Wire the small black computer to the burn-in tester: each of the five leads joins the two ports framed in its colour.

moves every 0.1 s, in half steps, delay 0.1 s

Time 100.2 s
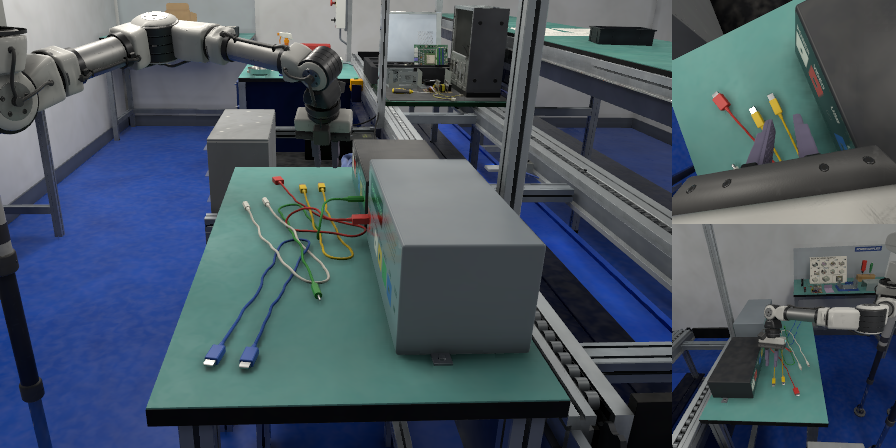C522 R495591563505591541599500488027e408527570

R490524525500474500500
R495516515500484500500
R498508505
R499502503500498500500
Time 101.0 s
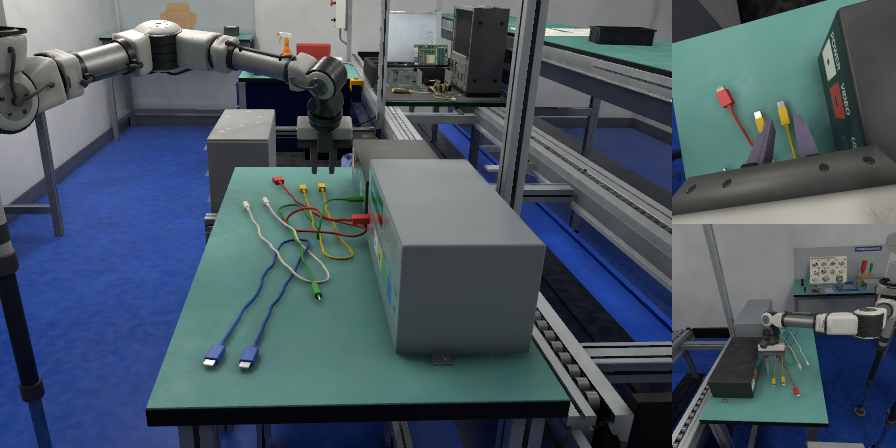C522 R493596568496591541600501508027e409531571

R498538507500494500500e503516501
R499536509500496500500e501516502
R499532509e501518502
R498526507e499514503
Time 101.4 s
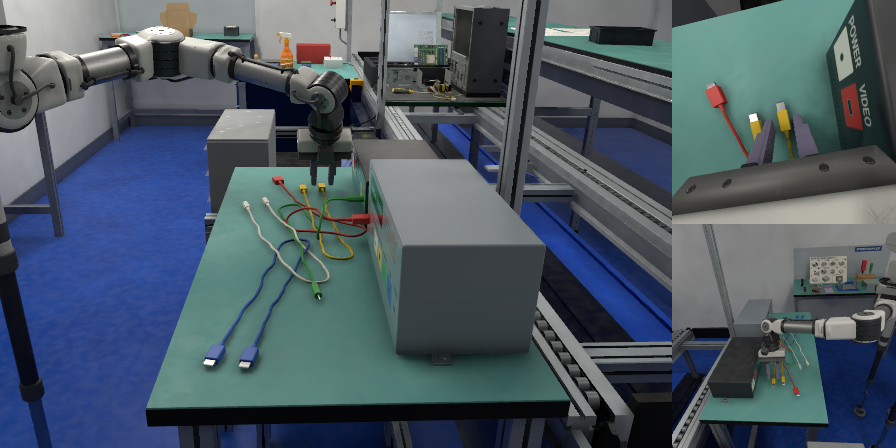C522 R492604570494591540599501512027e410535571

Re500504500
R499504503
hold
R500500500498500501474
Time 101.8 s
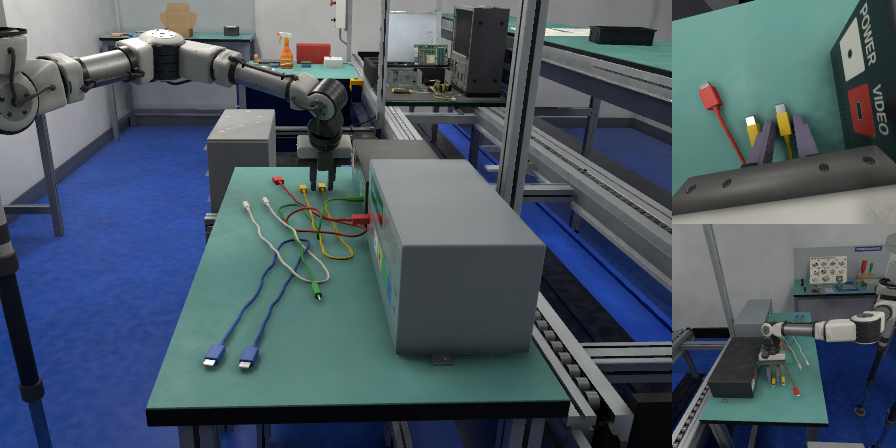C522 R492607571494591541599501512027e410536571

hold
hold
hold
hold
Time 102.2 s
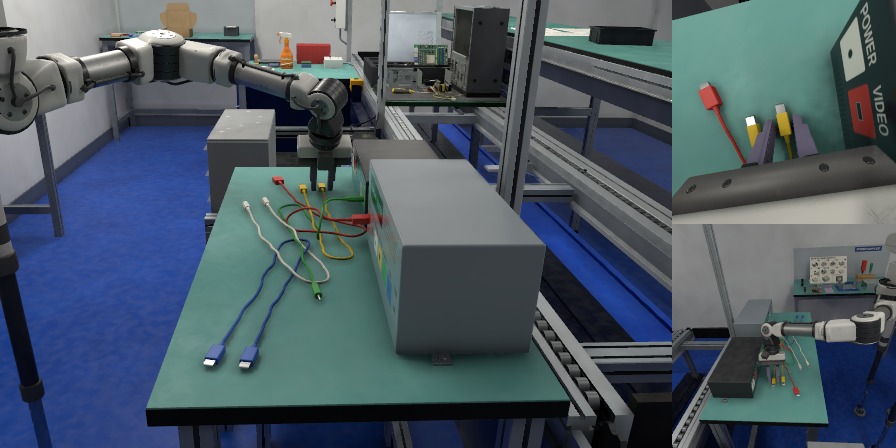C522 R492607571494592540599501512026e410536571

hold
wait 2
R502474493
R502446487
R502426476502508499500
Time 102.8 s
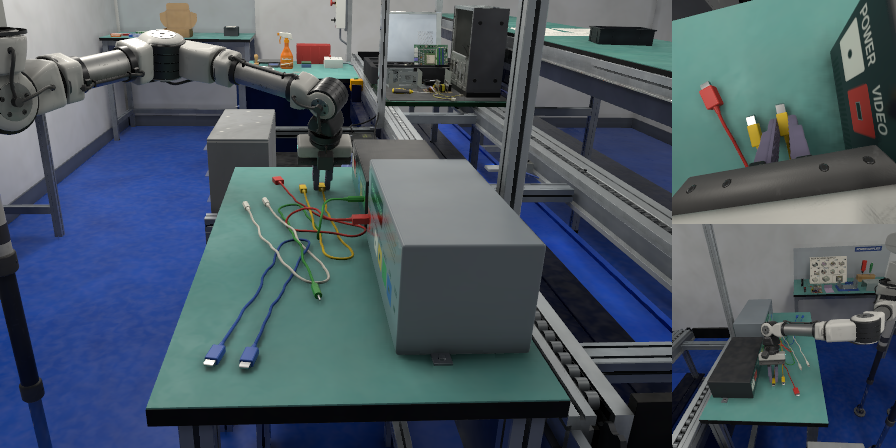C522 R492605570494592540599501512014e410536571

R502426470500516500500e492456496
R501448468500526500500
R500472470500532500500
R499492473500536500500
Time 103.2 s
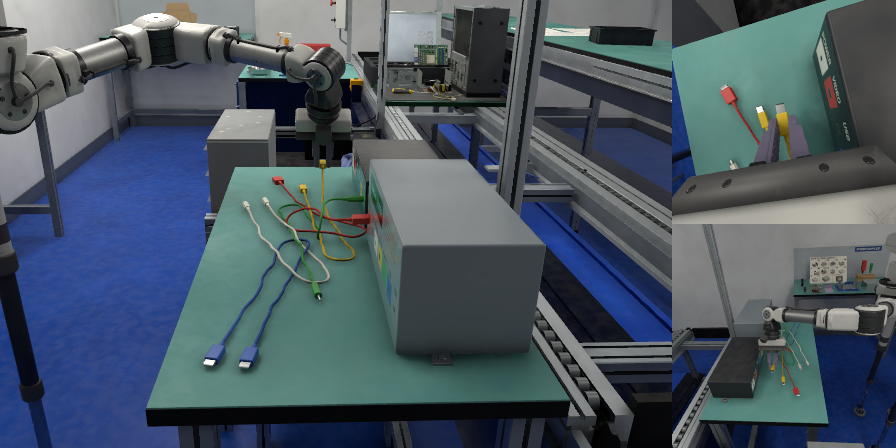C522 R493591565499591540600501501014e409528570

R499498473500538500500
R499500473500538500500e482492509
R499500473500538500500
R497500474498538501500
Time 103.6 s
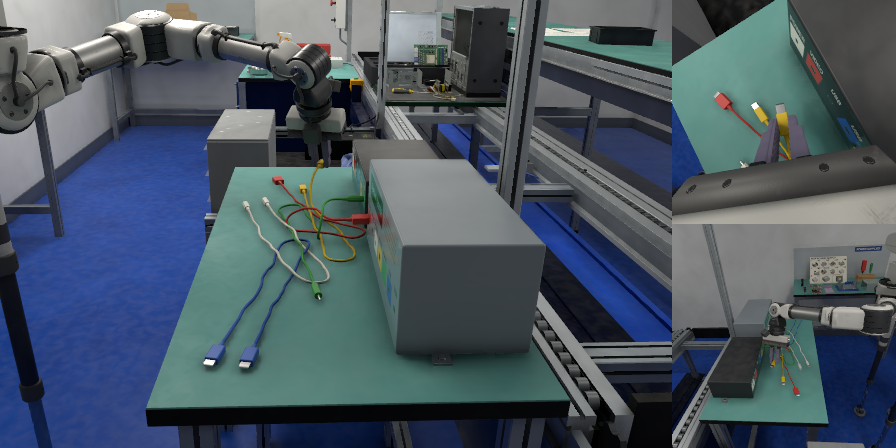C522 R492590560509591540597500477014e405526572

R497500474498538501500
R498500471500536500500
R498500471500536500500e484496508
R498500471500538500500
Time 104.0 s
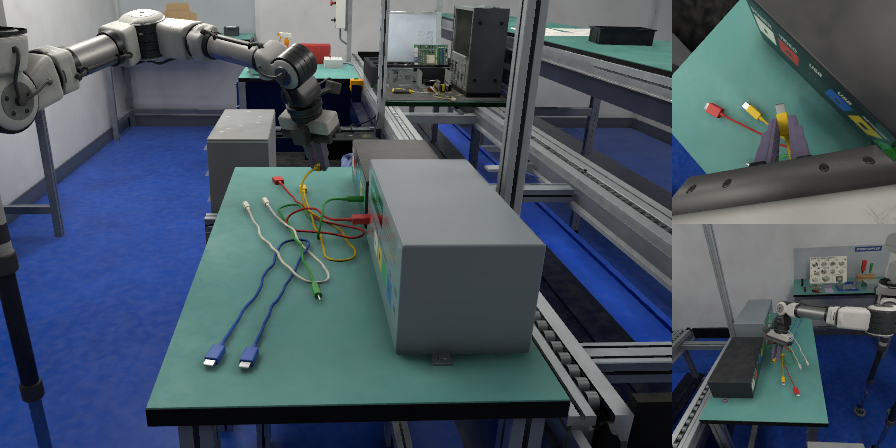C522 R492590554519591535587500452014e401527575

R498500471500538500500
R496500472500538500500
R498500471498536501500
R498498471498536501500e484504508
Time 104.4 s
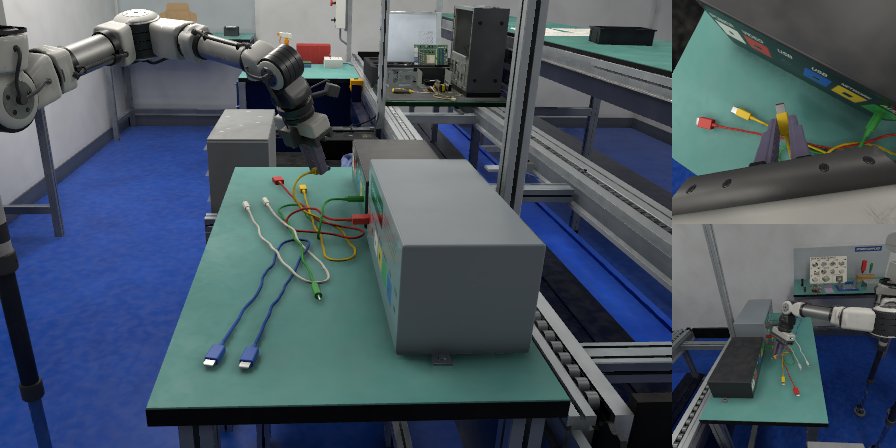C522 R492590547530591528569500427014e397527576

R495500470500538500500e485500505
R495500470500538500500e482502509
R495500470500538500500e486506507
R496498472500536500500e488508507
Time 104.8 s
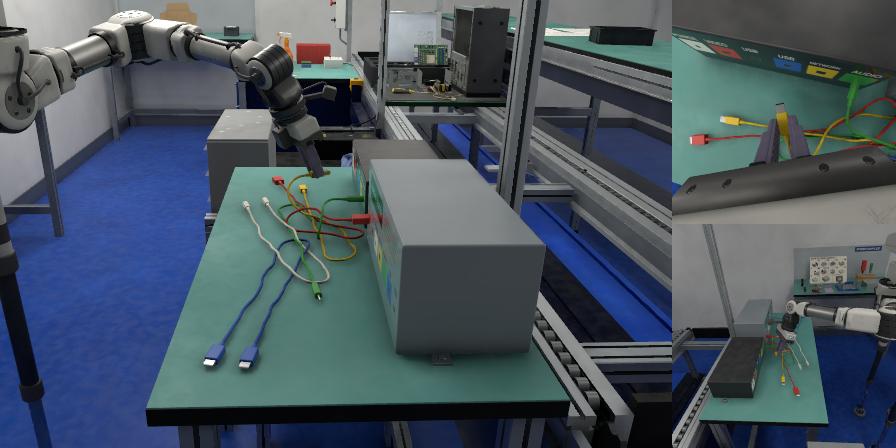C522 R491589541536591519546500411014e394528578

R498500471498536501500e489510506
R505506473498536501500
R514516480500534500500
R532528488500528500500
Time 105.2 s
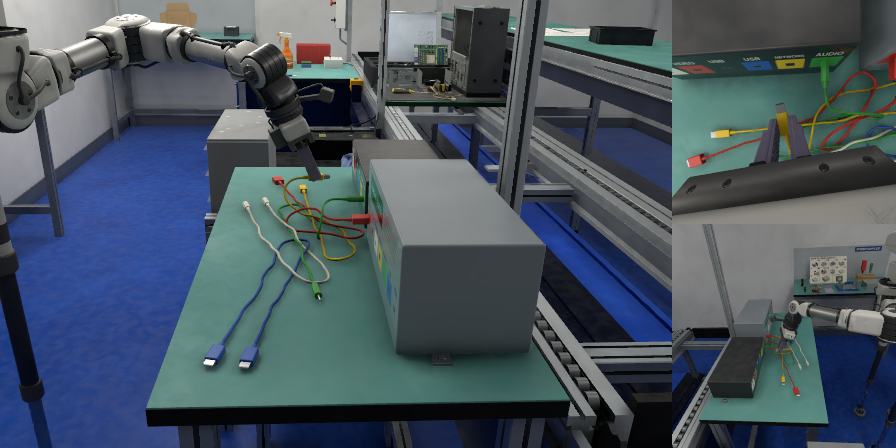C522 R490589535539591509524499403014e392530579

R545532496500520500500
R549522499
R541508502500504500500e529504487
R524500502
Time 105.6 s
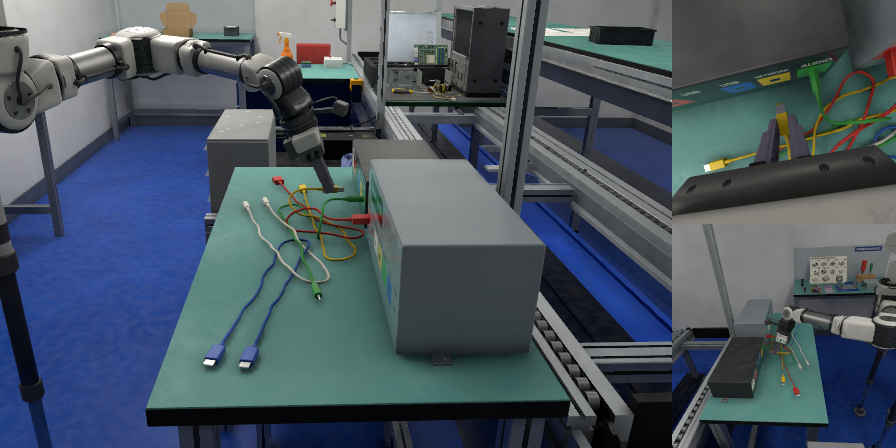C522 R499595533540591502506499400014e398535578

hold
hold
hold
R509500501
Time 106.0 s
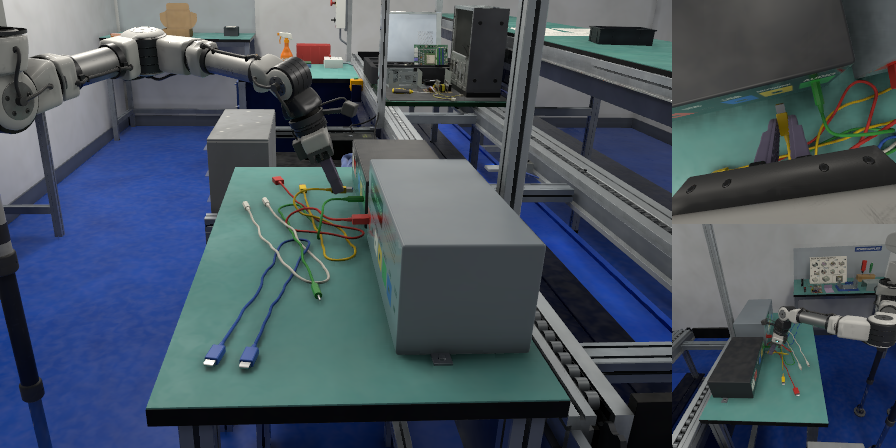C522 R502595534540592502505499400014e400535577

R517500500
R522500501
R519500499
R520500501501498497500
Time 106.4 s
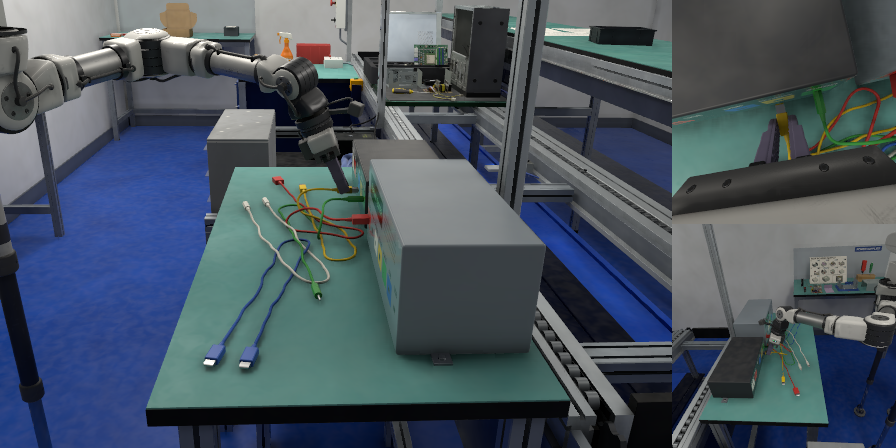C522 R505595534540592501505499400014e402535576

R520500501
R524500502501500496500
R524500502
R520500501
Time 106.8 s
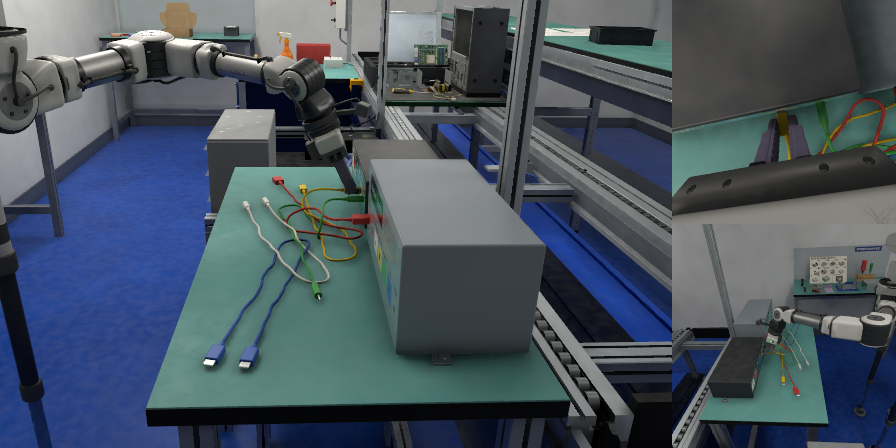C522 R509595534541591502506500400014e405536574

hold
hold
R504500501
R498500501e489496506
R496500499e494492502
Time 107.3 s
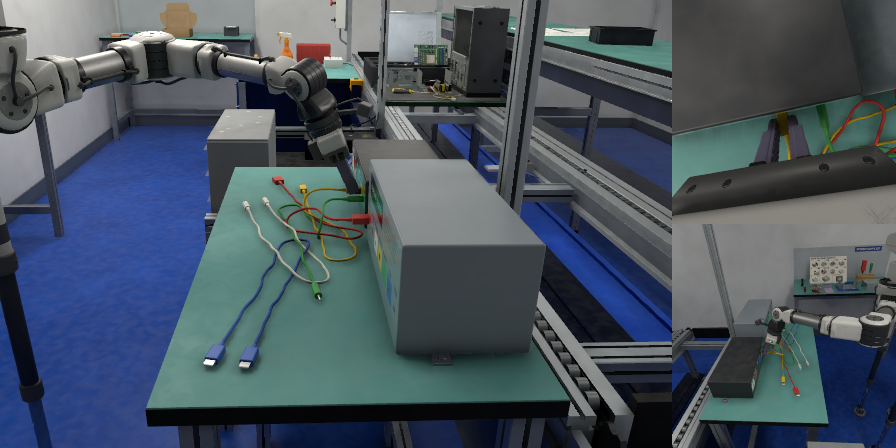C522 R509595534541591502506500400014e405537574

hold
hold
hold
R497498499500500500512
hold
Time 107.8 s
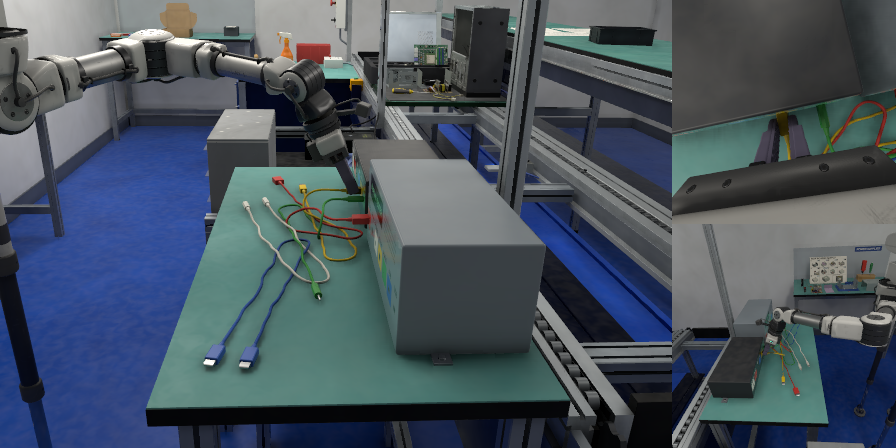C522 R509596534543590502506500400014e405536574

hold
hold
R496496501
R487478500
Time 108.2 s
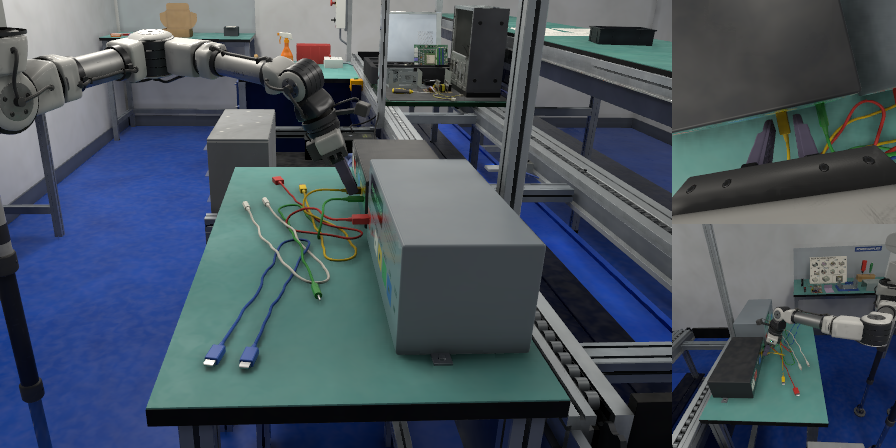C522 R509595534543590502506500400026e404536574

R474458499500498500497
R464456500500486500500
R460468502500474500500
R463486503499468503500e487468500
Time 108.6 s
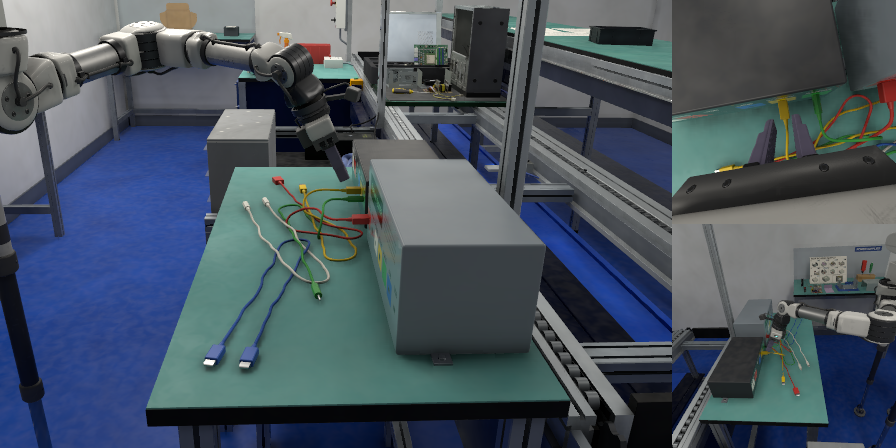C522 R503588534543590505512500401023e401532576

R465496502499464503500e493474498
R467502503501462502500e496482499
R469504503500462500500e497486499
R469502503500464500500
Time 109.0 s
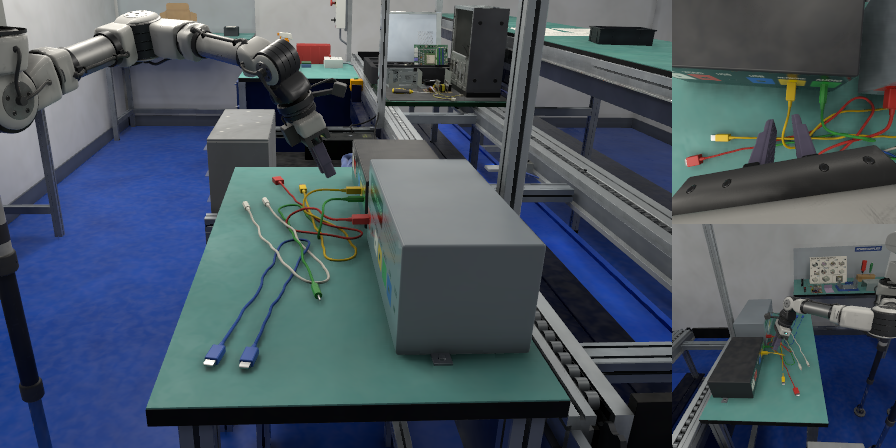C522 R496587535539591516538500407023e399527576

R469502503501464502500
R467502503501462502500
R467502502498462501500
R467500502498462501500e502486495
